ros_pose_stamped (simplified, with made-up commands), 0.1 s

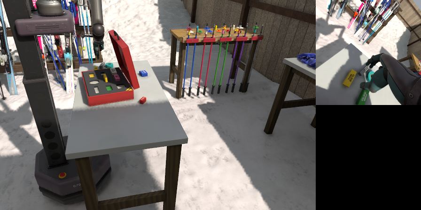R 298 256 900, 0 0 -100, 5 100 0, 57, tips 15 10 125, 25 82 126, 6 81 126, -10 40 66, -21 39 60. Base. Camera 83 -1382 1471, 34 78 -52, 92 -38 3
pose: {position: {x: 0.2978, y: 0.2563, z: 0.8996}, orientation: {x: 0.026, y: 1.000, z: 0.000, w: 0.001}}
gripper: {position: 0.0567}
thumb: {thumb_x: 0.0154, thumb_y: 0.0097, thumb_z: 0.1248}
index: {index_x: 0.0246, index_y: 0.0818, index_z: 0.1258}
middle: {middle_x: 0.0059, middle_y: 0.0810, middle_z: 0.1257}
ring: {ring_x: -0.0102, ring_y: 0.0401, ring_z: 0.0661}
little: {little_x: -0.0214, little_y: 0.0392, little_z: 0.0600}
base: {forward: 0.0000, left: 0.0000, turn_left: 0.000}

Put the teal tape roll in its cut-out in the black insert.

pose: {position: {x: 0.3135, y: 0.2679, z: 0.9105}, orientation: {x: 0.076, y: 0.997, z: -0.001, w: 0.001}}
gripper: {position: 0.0689}
thumb: {thumb_x: 0.0154, thumb_y: 0.0044, thumb_z: 0.1245}
index: {index_x: 0.0239, index_y: 0.0887, index_z: 0.1251}
middle: {middle_x: 0.0059, middle_y: 0.0890, middle_z: 0.1248}
ring: {ring_x: -0.0104, ring_y: 0.0402, ring_z: 0.0660}
little: {little_x: -0.0212, little_y: 0.0393, little_z: 0.0600}
base: {forward: -0.0002, left: 0.0001, turn_left: 0.000}
